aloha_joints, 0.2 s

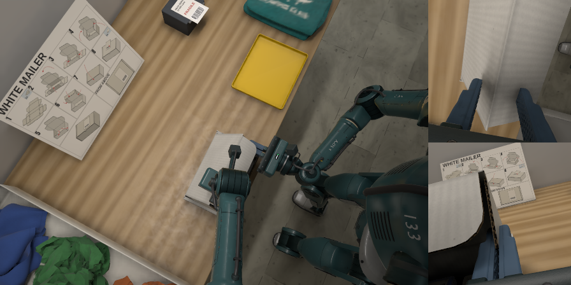R joints 20 21 -74 105 -63 -75 90, 457 -40 929, 100 -2 -2, -2 -100 -2, 2. L joints 110 32 -118 107 94 -66 -19, 457 125 998, 13 0 -99, -99 1 -13, 42. Torso joints 451. Base. Camera 424 206 1824, 12 -22 -97, -89 -45 -1
[1.911, 0.565, -2.063, 1.872, 1.635, -1.158, -0.333, 0.38, 0.357, 0.364, -1.299, 1.832, -1.105, -1.316, 1.574, 0.02, 0.451, 0.000, 0.000, 0.000]

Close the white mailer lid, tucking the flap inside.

[1.840, 0.532, -2.055, 1.745, 1.702, -1.169, -0.438, 0.38, 0.359, 0.360, -1.294, 1.843, -1.084, -1.317, 1.550, 0.00, 0.451, 0.000, 0.000, 0.000]
